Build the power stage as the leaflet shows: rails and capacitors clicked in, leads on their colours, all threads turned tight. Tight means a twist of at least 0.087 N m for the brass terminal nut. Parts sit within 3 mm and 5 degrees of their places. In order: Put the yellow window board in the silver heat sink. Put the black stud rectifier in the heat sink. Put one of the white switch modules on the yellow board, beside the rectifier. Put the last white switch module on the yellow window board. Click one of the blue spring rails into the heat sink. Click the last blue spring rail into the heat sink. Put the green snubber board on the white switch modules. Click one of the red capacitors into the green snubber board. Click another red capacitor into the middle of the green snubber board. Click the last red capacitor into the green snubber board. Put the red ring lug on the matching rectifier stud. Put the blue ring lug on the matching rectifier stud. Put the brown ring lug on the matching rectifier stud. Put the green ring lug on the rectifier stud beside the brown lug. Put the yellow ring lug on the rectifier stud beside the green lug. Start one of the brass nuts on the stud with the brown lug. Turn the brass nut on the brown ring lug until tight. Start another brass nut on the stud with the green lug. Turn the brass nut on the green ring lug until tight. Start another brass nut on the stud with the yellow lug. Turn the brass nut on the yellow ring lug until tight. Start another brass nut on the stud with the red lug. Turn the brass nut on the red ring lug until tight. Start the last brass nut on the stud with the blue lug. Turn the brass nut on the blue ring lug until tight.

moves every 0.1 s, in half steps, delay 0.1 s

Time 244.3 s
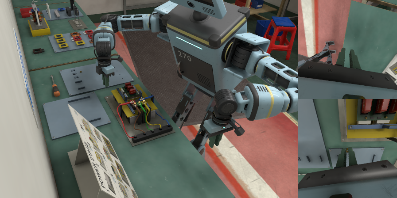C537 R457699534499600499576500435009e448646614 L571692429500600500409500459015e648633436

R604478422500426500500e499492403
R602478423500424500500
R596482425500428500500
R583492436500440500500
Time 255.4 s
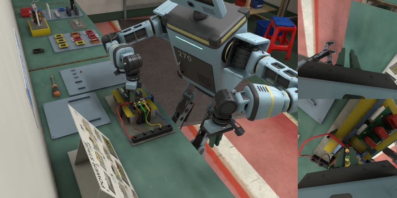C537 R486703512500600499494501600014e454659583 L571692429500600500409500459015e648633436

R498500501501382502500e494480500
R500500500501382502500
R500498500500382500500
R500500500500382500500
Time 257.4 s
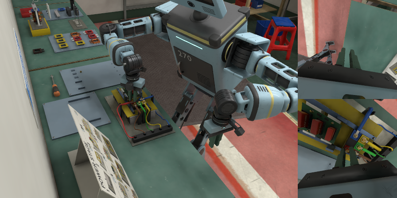C537 R486703512500600499598500481014e451645582 L571693429500600500409500459015e648633436

R500500500500474500500
hold
hold
R500500500500548500486
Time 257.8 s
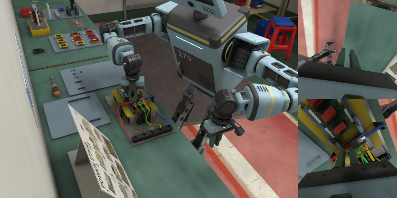C537 R486703512500600499600500502014e451645582 L571693429500600500409500459015e648633436

R500500500500596500500e500504500
R500500500500612500500
R500500500500614500500
R500500500499616498500e502510499
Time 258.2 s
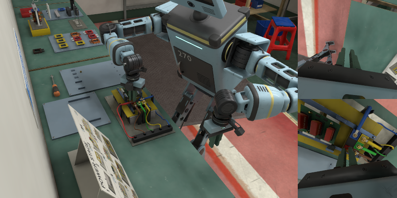C537 R486703512499600499580500439009e452647582 L571693429500600500409500459015e648633436

R500500500499616498500
R500500500499618498500
R500500500501620497500e501510502
R500500500501618497500
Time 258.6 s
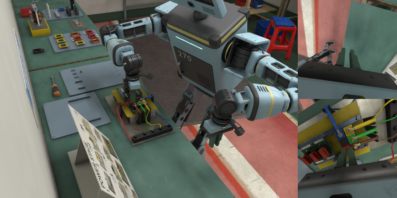C537 R486703512499600499503499400009e452649582 L571693429500600500409500459015e648633436

R500500500500618500500
R501500502500618500500e501508502
R501500502499618498500
R501500502499620498500
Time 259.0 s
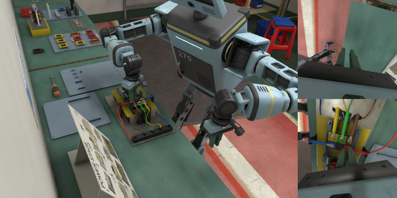C537 R486703512500600499424499435009e452651582 L571693429500600500409500459015e648633436

R500500500501620497500
R501500502501620497500e502510499
R501500502499618498500
R501500502499618498500
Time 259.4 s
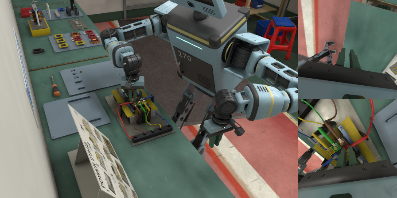C537 R486703512500600499402500519009e453654583 L571693429500600500409500459015e648634436

R501500502501618497500
R502500499501618497500e504512499
R502500499499620498500
R503500501499618498500
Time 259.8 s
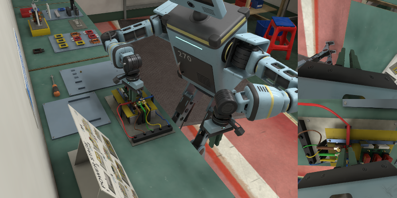C537 R486703512500600499453501588009e454658582 L571692429500600500409500459015e648634436

R503500501499620498500
R502500499499620498500e504514501
R502500499499616498500
R502500499499576498500
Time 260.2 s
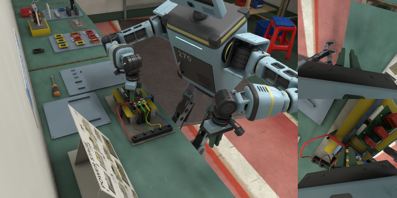C537 R486703512500600499540501592009e455662582 L571692429500600500409500459015e648634436

R502500499500530500500
R502500499500506500500
hold
R500500500500496500510
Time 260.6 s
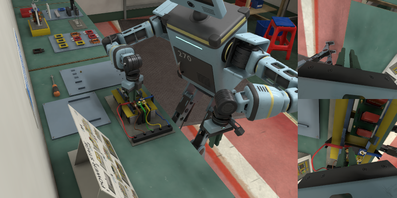C537 R486703512499600499561501579009e455662582 L571693429500600500409500459015e648634436

R500500500500458500505
R500500500500412500500
R500500500500390500500e492478503
R500500500500384500500
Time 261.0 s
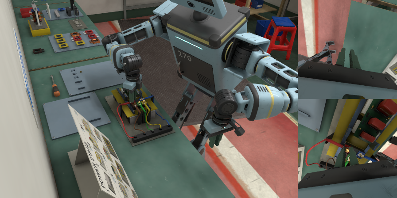C537 R486703512500600499521501598014e454660582 L571693429500600500409500459015e648633436

R500500500498382501500
R501500502500380500500
R500500500501382502500e494480500
R498500501499380503500
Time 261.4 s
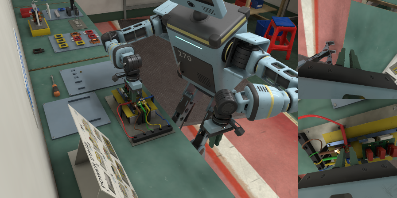C537 R486703512500600499437501578014e453656582 L571693429500600500409500459015e648633436

R500500500500382500500
R500498500500382500500
R500500500501384502500e497482497
R500500500501382502500
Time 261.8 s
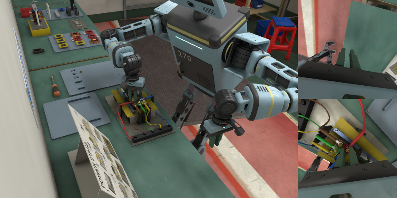C537 R486703512500600499401500489014e452653582 L571693429500600500409500459015e648633436

R500500500500382500500
R500500500500384500500
R500500500499382503500e497484499
R500500500499380503500
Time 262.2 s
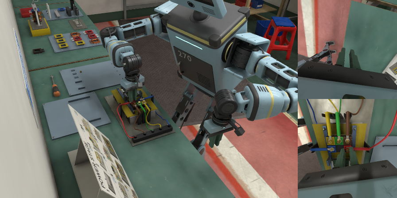C537 R486703512500600499447499415014e452650582 L571693429500600500409500459015e648634436

R500500500500382500500
R500500500500380500500
R500498500501382502500e497486499
R500500500501382502500
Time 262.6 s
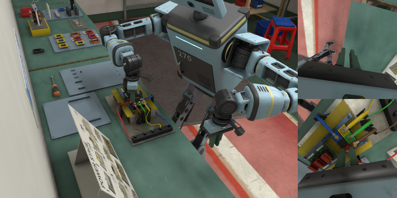C537 R486703512499600499533499405014e452648582 L571693429500600500409500459015e648634436

R500500500500382500500
R500500500498382501500e499490503
R500500500498382501500
R500500500500386500500
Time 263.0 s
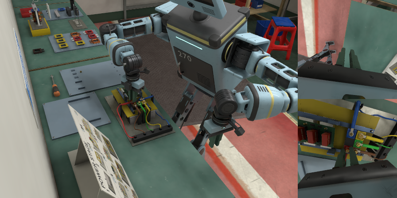C537 R486703512499600498590500456014e451646582 L571692429500600500409500459015e648633436

R500500500501422502500
R500500500500468500500
R500500500
hold
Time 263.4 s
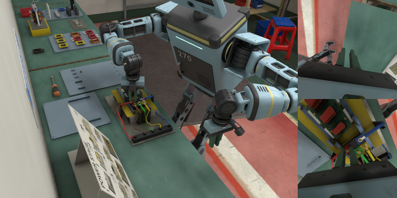C537 R486703512500600499600500502014e451645582 L571693429500600500409500459015e648633436

R500500500500504500486
R500500500500542500500e499496498
R500500500500588500500
R500500500500612500500
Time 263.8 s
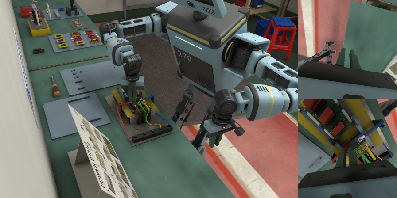C537 R486703512500600499598500479009e451645582 L571693429500600500409500459015e648634436

R500500500500616500500
R500500500499618498500e502506499
R500500500499618498500
R500500500499618498500
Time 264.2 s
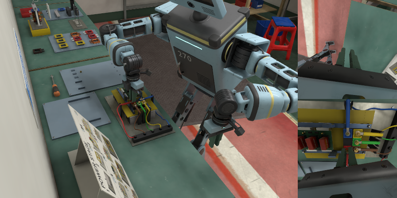C537 R486703512499600499546499411009e452647582 L571692429500600500409500459015e648634436

R500500500501618497500
R500500500501618497500e502508499
R500500500500618500500
R500500500500618500500
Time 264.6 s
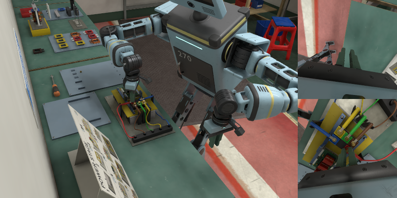C537 R486703512500600499459499409009e452650582 L571692429500600500409500459015e648633436

R501500502499618498500
R501500502499620498500e501510502
R501500502501618497500
R501500502501616497500
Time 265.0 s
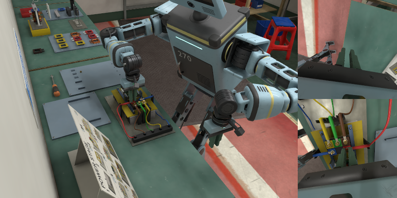C537 R486703512500600498403499475009e452653582 L571693429500600500409500459015e648634436

R501500502501618497500
R501500502499618498500e503510501
R503500501499618498500
R503500501501618497500
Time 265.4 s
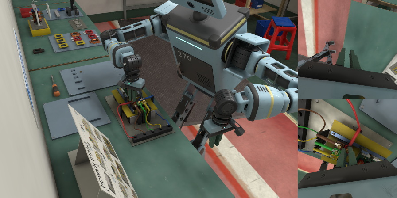C537 R486703512500600498419501559009e453656583 L571692429500600500409500459015e648634436

R503500501501620497500
R503500501499620498500e505514502
R503500501499618498500
R502500499499618498500
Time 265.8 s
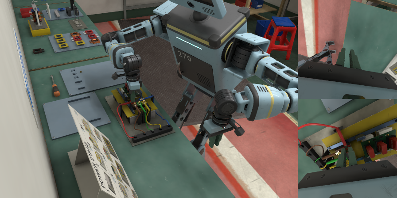C537 R486704512499600499496501600009e454659583 L571692429500600500409500459015e648633436

R502500499499616498500e504518501
R502500499499578498500
R502500499499530498500
hold
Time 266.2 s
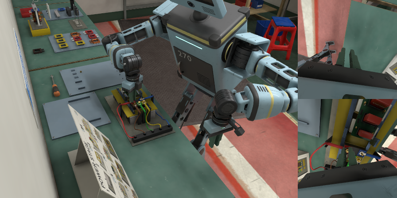C537 R486704512500600499560501580009e455662583 L571693429500600500409500459015e648633436

hold
R502500499500450500510
R502500499500400500505
R500500500498382501500
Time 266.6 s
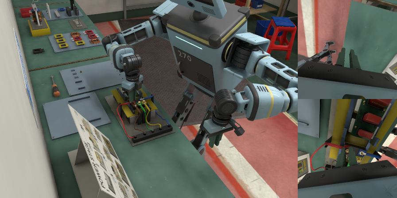C537 R486704512500600499539501592019e455661582 L571693429500600500409500459015e648633436

R498500501498382501500e492478503
R500500500501382502500
R500500500501382502500
R500500500500382500500
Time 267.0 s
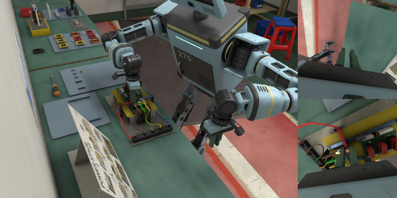C537 R486704512500600499452501588014e453657582 L571693429500600500409500459015e648633436

R498500501500382500500e494480500
R500500500501382502500
R500498500501382502500
R500498500500380500500
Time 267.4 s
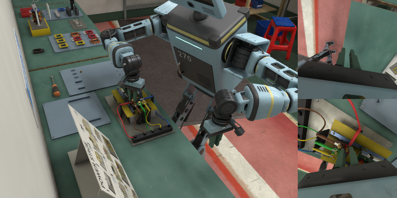C537 R486704512500600499402500517014e453653582 L571693429500600500409500459015e648634436

R500500500500384500500e496484501
R500502500500384500500
R500500500499382503500
R500500500499382503500
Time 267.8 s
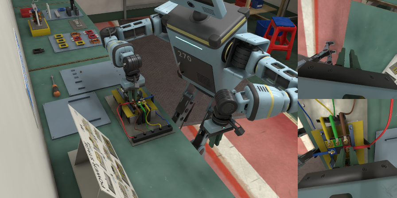C537 R486704512500600499424500435014e452651582 L571692429500600500409500459015e648634436

R500500500500380500500e498484501
R500500500500380500500
R500498500501382502500
R501500502501382502500
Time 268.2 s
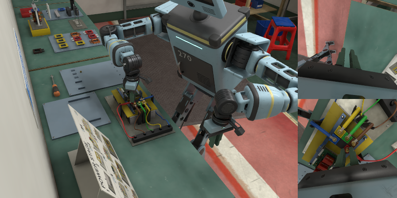C537 R486703512500600499504499400014e452648582 L571693429500600500409500459015e648633436

R500500500500382500500
R500500500500382500500e497484499
R500500500498382501500
R500500500498382501500
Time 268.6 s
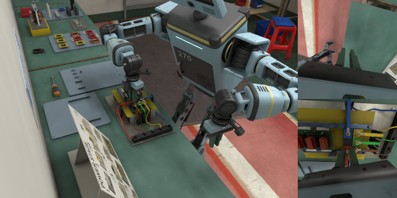C537 R486703512500600499581500441014e451646582 L571693429500600500409500459015e648634436

R498500501501390502500
R500500500501432502500
R500500500500476500500
R500500500
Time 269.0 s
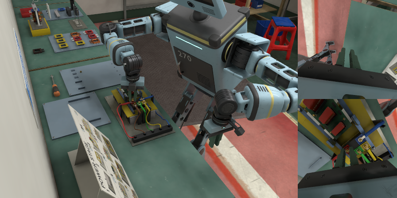C537 R486704512499600499600501501014e451645582 L571693429500600500409500459015e648634436

hold
R500500500500510500486
R500500500500550500500e500498500
R500500500499594498500
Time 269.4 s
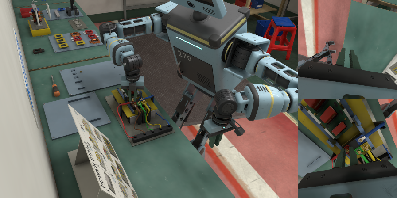C537 R486704512499600499600501493010e451645582 L571692429500600500409500459015e648634436

R500500500499614498500
R500500500500616500500
R500500500500616500500e501506497
R500500500499618498500
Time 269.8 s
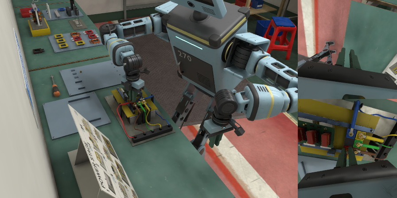C537 R486704512499600499561500421009e452647582 L571693429500600500409500459015e648634436

R500500500499616498500
R500500500499616498500e502508499
R500500500499618498500
R500500500499618498500
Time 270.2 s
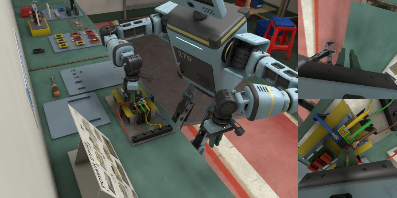C537 R486704512499600499478499402009e452649582 L571692429500600500409500459015e648634436

R500500500501618497500
R501500502501618497500e503508501
R501500502500618500500
R501500502500618500500
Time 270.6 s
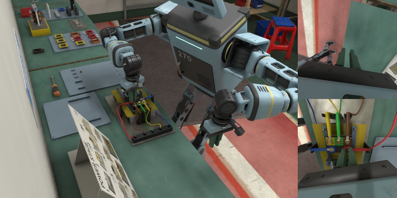C537 R486704512500600499410499456009e452652582 L571692429500600500409500459015e648633436

R501500502501618497500
R501500502499618498500e501512502
R501500502499618498500
R503500501501614497500
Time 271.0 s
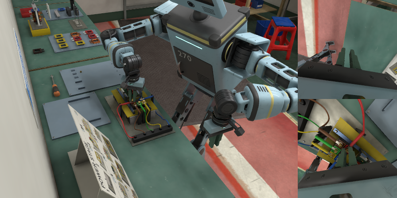C537 R486704512499600498409500542009e453655583 L571693429500600500409500459015e648634436

R503500501501602497500
R503500501499582498500e503506501
R503500501499546498500
R503500501499516498500
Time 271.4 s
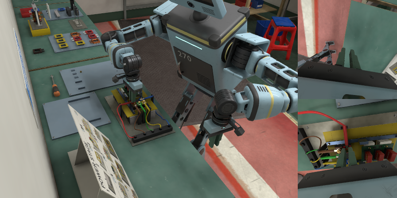C537 R486704512499600499456501590009e454657583 L571692429500600500409500459015e648633436

hold
hold
R503500501500500500510
R503500501500500500505
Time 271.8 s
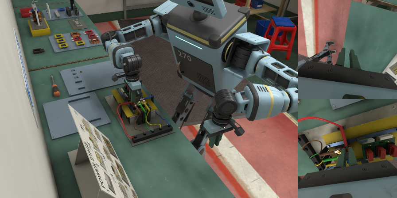C537 R486704512500600499459501591010e454657583 L571693429500600500409500459015e648633436

hold
hold
R500496500
R498480501
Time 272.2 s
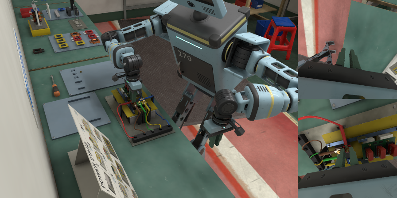C537 R486703513500600499459501591014e454657583 L571693429500600500409500459015e648633436

R495458504500496500500
R485442516500486500500
R469440532500474500500
R448466557500456500500
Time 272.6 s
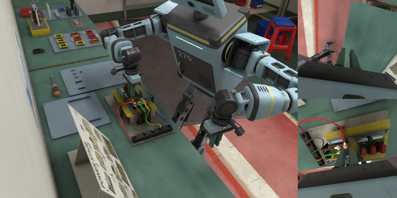C537 R481691518500600498446501584014e451652586 L571693429500600500409500459015e648633436

R428494577502440499500
R419516589502432499500
R416524592500430500500
R418528591501428502500e503490614
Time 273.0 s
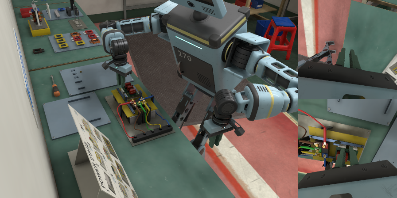C537 R466694535500600499415501553014e448650610 L571693429500600500409500459015e648633436

R418528591501428502500e510486605
R417526589500428500500e517486600
R416528592502428499500
R416528592503426501500
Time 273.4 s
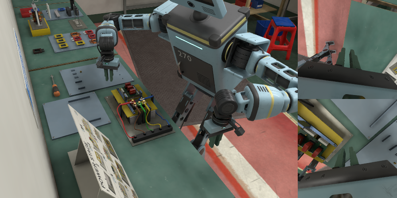C537 R445701557501600499400501495014e452647632 L571692429500600500409500459015e648633436

R416530592501426502500
R418528591500428500500
R418526591500428500500
R416526592500428500500
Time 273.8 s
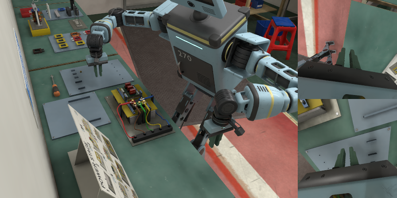C537 R429706575501600500414500449014e458645647 L571693429500600500409500459015e648633436

R417526589501428502500
R417528589501428502500
R419526587500430500500
R422526584500432500500
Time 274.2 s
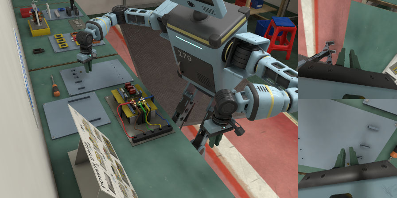C537 R409713597501600500457500410014e461644652 L571692429500600500409500459015e648633436

R427524580501434502500
R442518563501448502500e499498498
R464512541500466500500e496496495
R482506519500482500500
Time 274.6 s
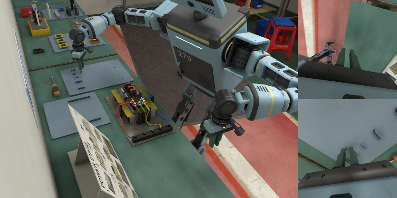C537 R399716609500600500487500401014e461645652 L571693429500600500409500459015e648634436

hold
hold
hold
R497514499501496502504
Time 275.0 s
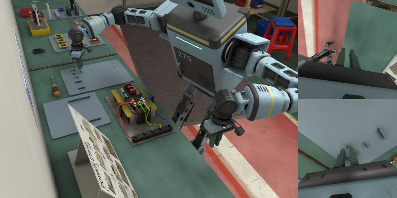C537 R398717610500600500490500401014e461645652 L571692429500600500409500459015e648634436

R497526499500490500500
R500532500500492500500
R500528500500496500500
R500516500
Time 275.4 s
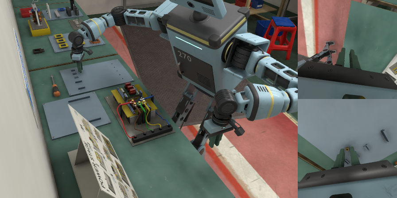C537 R398723610500600500495500400018e460647650 L571693429500600500409500459015e648634436

R500504500
hold
hold
R500500500500500500482
hold
